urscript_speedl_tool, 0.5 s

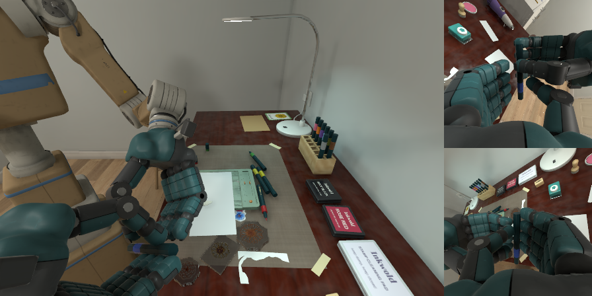R -112 278 166, 72 56 40, 2 57 -82, 10, tips 0 -21 180, 43 15 183, 14 15 183, -14 15 183, -43 15 183. L -126 289 221, 1 57 -82, -74 -55 -39, 34, tips 0 32 180, 43 -28 184, 14 -28 184, -14 -28 184, -43 -28 184. Camera 485, -1 52 85, 100 2 0

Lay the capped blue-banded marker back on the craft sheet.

speedl(in_tool([0.000, 0.000, 0.000, 0.00, 0.01, 0.00]), a=5) # right
rq_move(255) # right
set_thumb([0.000, 0.000, 0.000]) # right
set_index([0.000, 0.000, 0.000]) # right
set_middle([0.000, 0.000, 0.000]) # right
set_ring([0.000, 0.000, 0.000]) # right
set_little([0.000, 0.000, 0.000]) # right
speedl(in_tool([0.000, 0.001, 0.038, 0.00, 0.00, 0.00]), a=5) # left
rq_move(199) # left
set_thumb([0.000, 0.000, 0.000]) # left
set_index([0.000, 0.000, 0.000]) # left
set_middle([0.000, 0.000, 0.000]) # left
set_ring([0.000, 0.000, 0.000]) # left
set_little([0.000, 0.000, 0.000]) # left
